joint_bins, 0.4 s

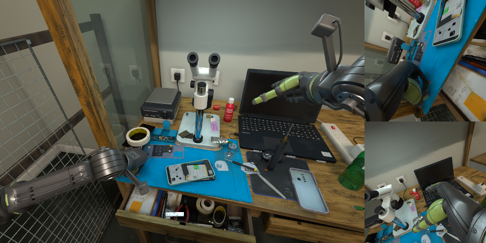R joints 78 44 -49 117 -132 87 -68, 549 -138 304, 45 62 -64, 80 -60 -1, 96, tips 15 -12 123, 21 106 124, 4 106 125, -13 107 122, -28 104 102. L joints 38 58 -52 127 28 -78 33, 450 250 2, 13 31 -94, -94 35 -1, 0, tips 18 -37 106, 20 -49 107, 7 -44 66, -10 -42 59, -21 -41 54. Torso joints 295. Camera 107 16 518, 78 14 -60, 18 -98 0

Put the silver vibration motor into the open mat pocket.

128 128 128 128 128 128 128 255 128 128 128 128 128 128 128 128 128 128 128 128 128 128 128 125 128 142 133 143 119 157 32 128 136 130 127 116 129 128 129 133 127 129 132 128 129 132 128
